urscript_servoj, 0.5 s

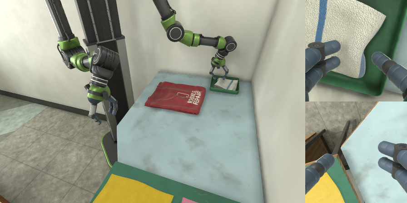R joints -16 -1 110 -39 -98 -111, 467 -179 214, 0 0 -100, -47 89 0, 55, tips 0 -37 145, 12 36 147, -12 36 147. L joints 61 20 61 -9 -106 -21, 310 642 68, 18 15 -97, -74 -64 -23, 40, tips 0 29 146, 12 -28 147, -12 -28 147. Torso joints 793. Base. Camera 1041 -229 676, -72 34 -60, 47 88 -6
servoj([-0.2833, -0.0161, 1.9275, -0.6875, -1.7050, -1.9392]) # right
rq_move(143) # right
set_thumb([0.000, -0.037, 0.145]) # right
set_index([0.012, 0.036, 0.147]) # right
set_middle([-0.012, 0.036, 0.147]) # right
servoj([1.0638, 0.3451, 1.0653, -0.1568, -1.8463, -0.3637]) # left
rq_move(175) # left
set_thumb([0.000, 0.029, 0.146]) # left
set_index([0.012, -0.028, 0.147]) # left
set_middle([-0.012, -0.028, 0.147]) # left
set_torso([0.793])
set_base([0.000, 0.000, 0.0000])

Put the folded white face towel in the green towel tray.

servoj([-0.2836, -0.0153, 1.9265, -0.6876, -1.7051, -1.9390]) # right
set_thumb([0.000, -0.036, 0.145]) # right
set_index([0.012, 0.035, 0.147]) # right
set_middle([-0.012, 0.036, 0.146]) # right
servoj([1.0820, 0.4005, 1.0650, -0.0212, -1.8562, -0.3968]) # left
set_middle([-0.012, -0.029, 0.146]) # left
set_base([0.000, 0.000, -0.0001])
